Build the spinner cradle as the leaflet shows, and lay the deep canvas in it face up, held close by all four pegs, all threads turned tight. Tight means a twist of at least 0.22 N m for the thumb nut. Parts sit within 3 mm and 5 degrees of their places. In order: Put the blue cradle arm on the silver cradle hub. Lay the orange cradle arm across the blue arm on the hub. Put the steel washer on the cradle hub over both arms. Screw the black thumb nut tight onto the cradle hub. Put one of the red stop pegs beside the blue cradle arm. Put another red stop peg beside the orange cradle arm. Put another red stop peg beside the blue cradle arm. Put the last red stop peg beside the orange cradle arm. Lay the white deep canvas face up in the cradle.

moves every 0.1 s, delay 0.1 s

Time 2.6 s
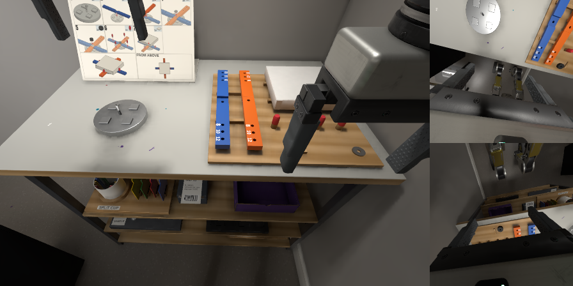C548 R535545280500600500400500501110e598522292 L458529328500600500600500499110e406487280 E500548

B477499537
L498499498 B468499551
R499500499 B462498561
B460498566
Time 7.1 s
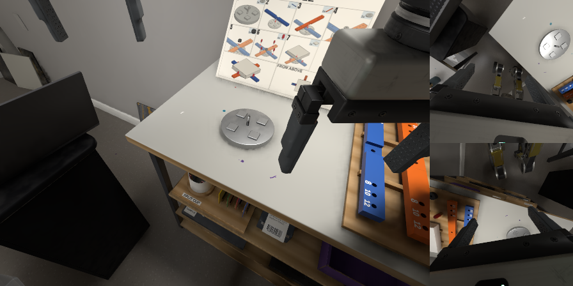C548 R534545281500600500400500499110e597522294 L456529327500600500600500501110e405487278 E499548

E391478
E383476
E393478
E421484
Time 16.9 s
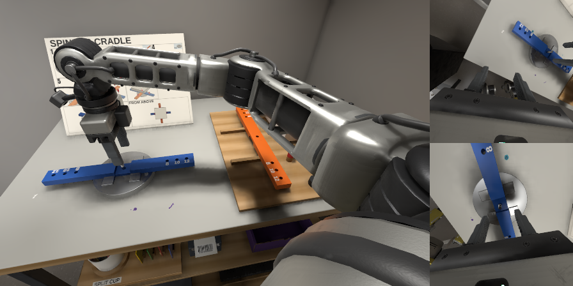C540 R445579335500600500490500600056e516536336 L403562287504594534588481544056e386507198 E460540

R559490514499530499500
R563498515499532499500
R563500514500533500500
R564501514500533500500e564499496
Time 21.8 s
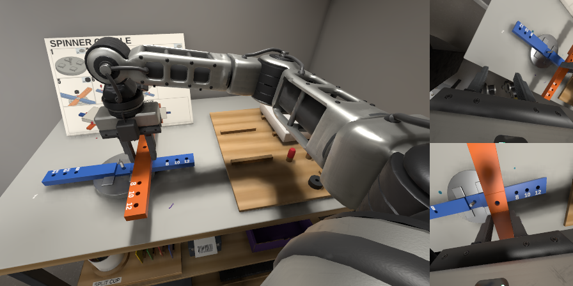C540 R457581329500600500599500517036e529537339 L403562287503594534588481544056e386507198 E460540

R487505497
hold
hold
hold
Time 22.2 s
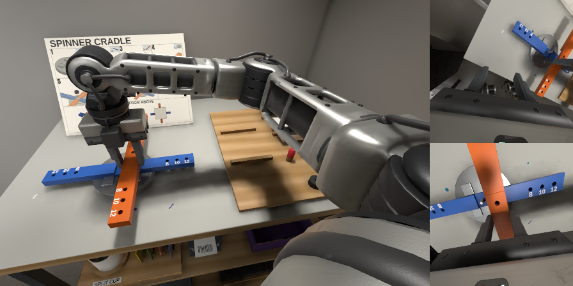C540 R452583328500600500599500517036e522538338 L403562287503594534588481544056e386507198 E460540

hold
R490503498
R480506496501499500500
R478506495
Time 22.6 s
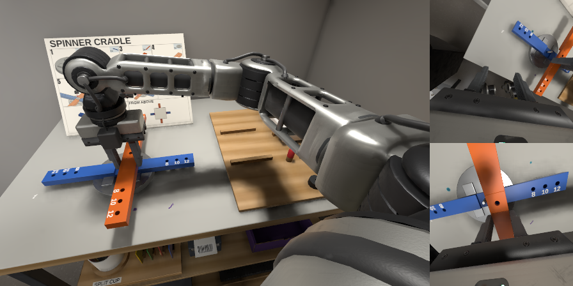C540 R450583328500600500599500517036e521538337 L403562287503594534588481544056e385507198 E460540

R482505496501500501500
R490505498
R497505500
R500505500
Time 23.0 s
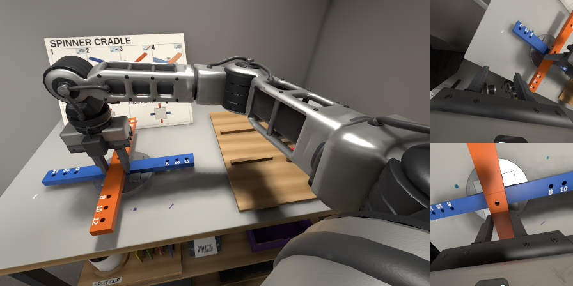C540 R443586326499600501598500518036e514539335 L403562287504594534588481544056e386507198 E460540

R500505500
R500503500
R500501500
hold
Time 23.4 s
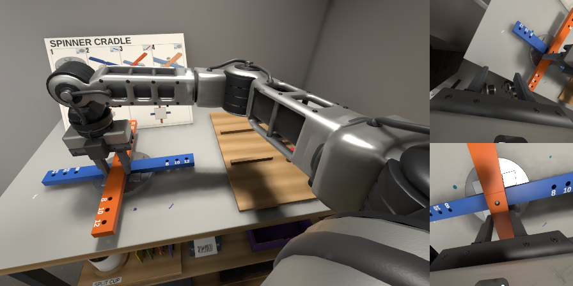C540 R443588326499600501598501518036e514540335 L403562287504594534588481544056e386507198 E460540

hold
R500507500
R500515500
R500513500
R501509500
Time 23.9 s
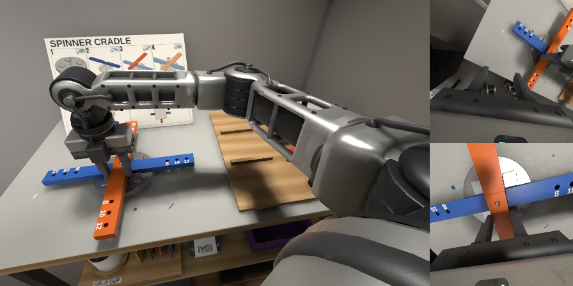C540 R442591326499600501598501518036e514542335 L403562287504594534588481544056e386507198 E460540

R500504500
R500502500
hold
hold
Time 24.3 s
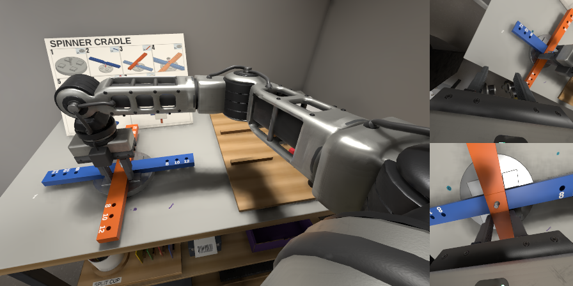C540 R443594326499600500598500518036e514543335 L403562287504594534588481544056e386507198 E460540

hold
R501501500
R501501500501499500500
hold
R500501500500499500500
R499501500500499500500
hold
R499501500501501500500
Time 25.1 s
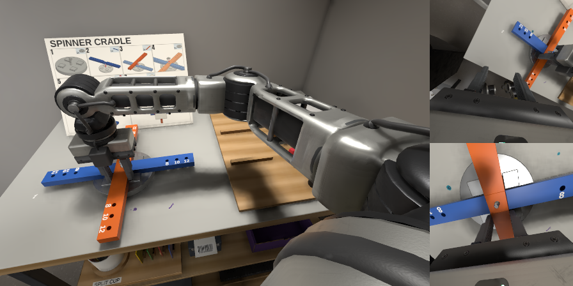C540 R443594326500600500598500518036e514543335 L403562287504594534588481544056e386507198 E460540

hold
R499501500501502501500
hold
R500501500
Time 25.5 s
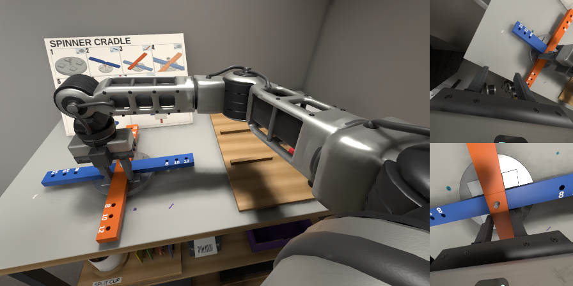C540 R443594326500600501599500517036e514543335 L403562287503594534588481544056e385507198 E460540

R500501500500500500500
R500501500500499500500
hold
hold
R500499500
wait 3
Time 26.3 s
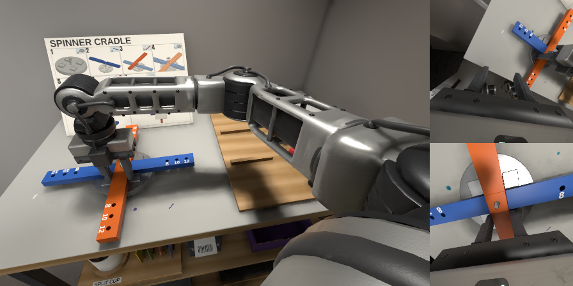C540 R443594326500600500598500518036e514543335 L403562287504594534588481544056e386507198 E460540

R500500500500500500521
hold
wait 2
R500499500
R500490500
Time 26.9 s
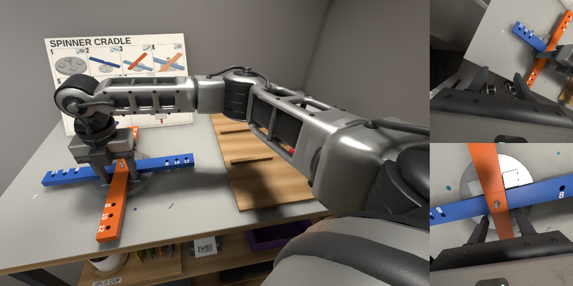C540 R443594326500600500598500518057e514543335 L403562287504594534588481544056e386507198 E460540

R501479500501500500500
R511467500501499500500
R524459501500497500500
R540469503500494500500
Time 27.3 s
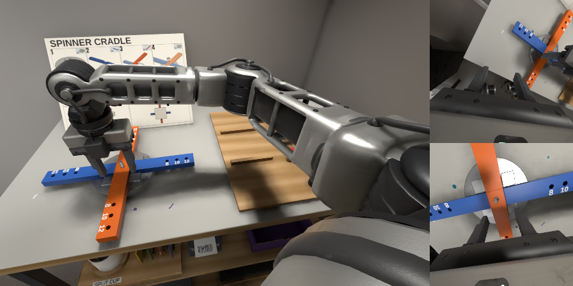C540 R443587326500600501598500518057e516539336 L403562287504594534588481544056e386507198 E460540

R554488503500492500500
R562499503499491500500
R564501503499491499500
R564501503500491499500
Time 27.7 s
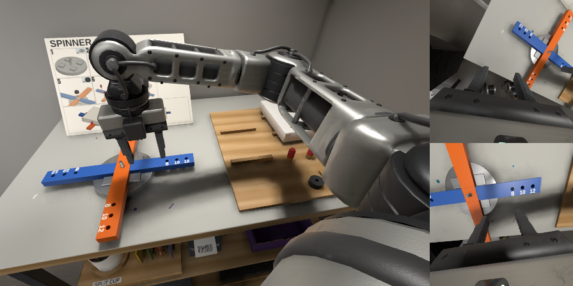C540 R462577327499600501596501527057e536536340 L403562287504594534588481544056e386507198 E460540

R563501503500491499500
R563501503499491499500
R563501503499491499500
R563501503499491499500
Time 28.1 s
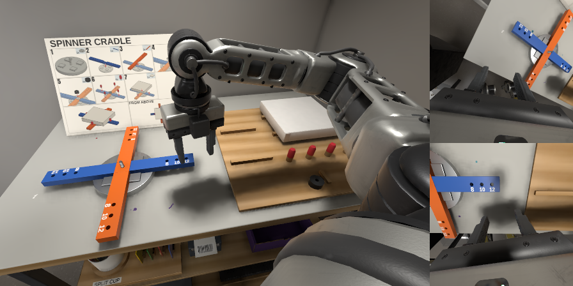C540 R490577328499600501592500540057e564536336 L403562287504594534588481544056e386507198 E460540

R563501503500491500500
R563501503500491500500
R563500503500491499500
R563500503500491499500
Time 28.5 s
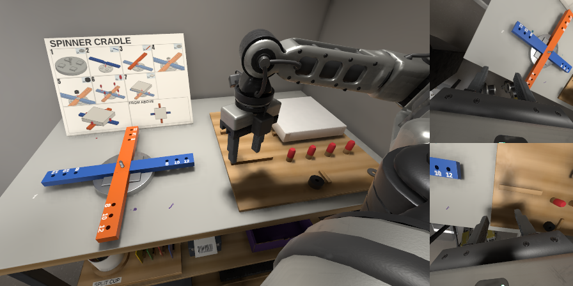C540 R517577329499600501585501552057e592533320 L403562287504594534588481544056e386507198 E460540

R563500503500491499500e541490438
R563500503500491499500e531495439
R563500504500491500500
R563501503499491499500
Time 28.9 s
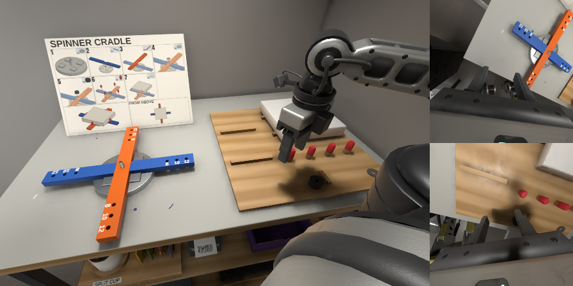C540 R548577331499600501577500564057e610528293 L403562287504594534588481544056e386507198 E460540

R562502503500491499500
R562504504500490499500e506500459
R562506504500490499500e504504465
R558508503500491499500e501502475
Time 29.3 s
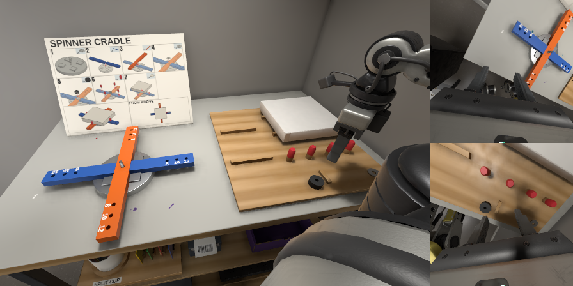C540 R575578332499600500567500574057e615526271 L403562287504594534588481544056e386507198 E460540

R551509502500492500494e500503483
R538508502500494500500
R524505502500496499500
R512503501
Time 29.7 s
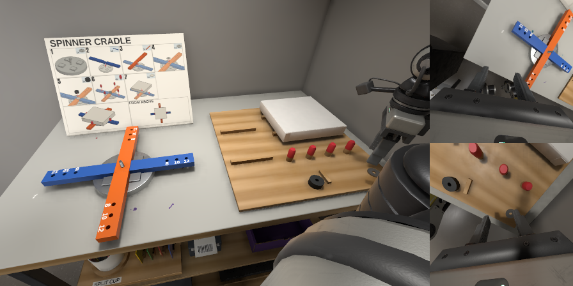C540 R597582333499600500559501581051e615528263 L403562287504594534588481544056e386507198 E460540

R504501500
hold
hold
hold
hold
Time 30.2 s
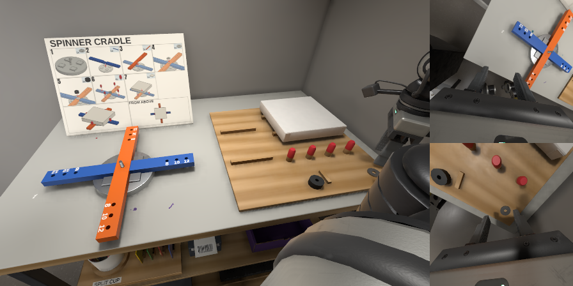C540 R600582333500600500557500582051e615528262 L403562287504594534588481544056e386507198 E460540

R506509500
R512519500
R511526500
R507527500
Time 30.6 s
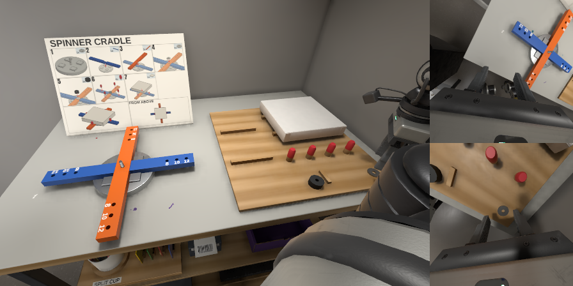C540 R603587333500600500557500582051e615528262 L403562287504594534588481544056e386507198 E460540

R503523500e501508499
R501517500
R500510500
hold
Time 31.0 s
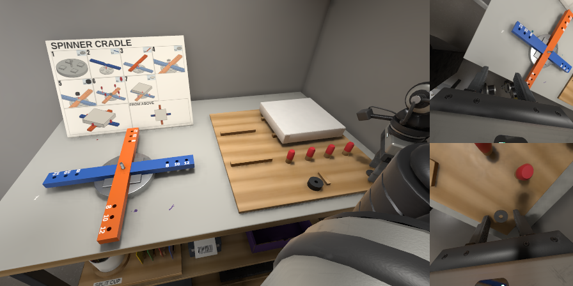C540 R605599333500600500557500582051e615532262 L403564287504594534588481544056e385507198 E460540

hold
hold
R500501500500500500460
R500501500500500500460
R500501500500500500460
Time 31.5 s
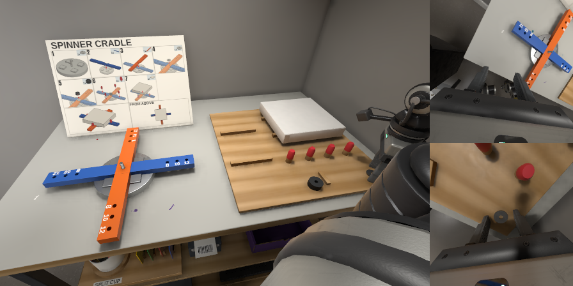C540 R605598333500600500557500582043e615532262 L403564287504594534588481544056e385507198 E460540

R499501500500500500490
R499494500500500500490
R499482500500500500490
R493468499
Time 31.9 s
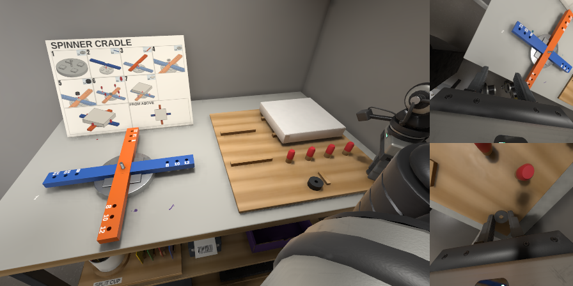C540 R604598333500600500557500582029e615532262 L403564287504594534588481544056e385507198 E460540

R480459499e500494500
R463465499
R448482500
R439495500
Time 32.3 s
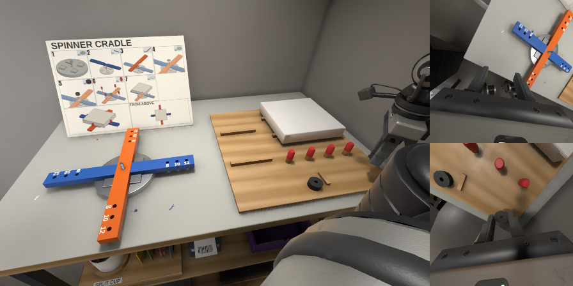C540 R596583333500600501557499582029e615529263 L403564287503594534588481544056e385507198 E460540

R436499499e498500532
R437500499e497503537
R437500499e492504546
R437500500e487502552
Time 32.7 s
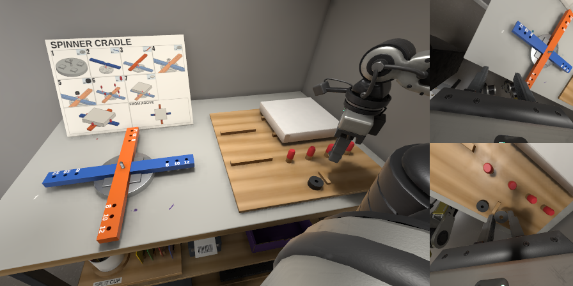C540 R572581332501600500557500582029e614528276 L403563287503594534588481544056e385507198 E460540

R437501499e482505556
R437500499
R437500500
R437501499
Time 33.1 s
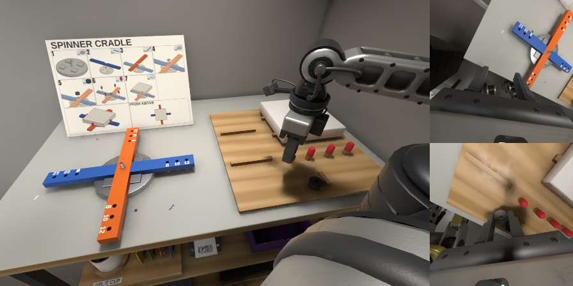C540 R541581332500600500557500582029e606530301 L403563287503594534588481544056e385507198 E460540

R436500499
R437500499
R437500499
R436499499
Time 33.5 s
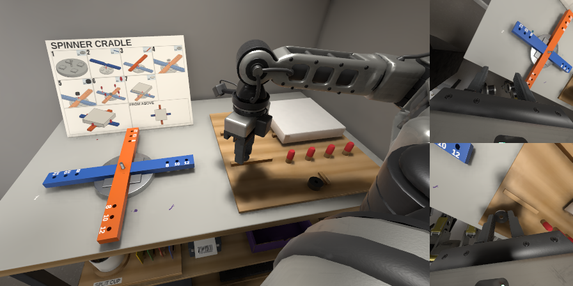C540 R514582332501600500557500582029e585534325 L403564287503594534588481544056e385507198 E460540

R436499499e437502528
R437500499
R437500499
R437500499
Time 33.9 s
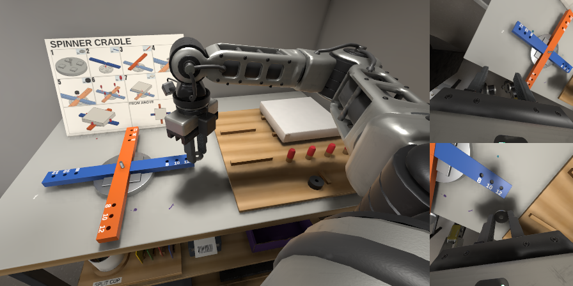C540 R486580332501600500557500582029e557535338 L403563287503594534588481544056e386507198 E460540

R437501499
R440504499
R445508500
R457510500
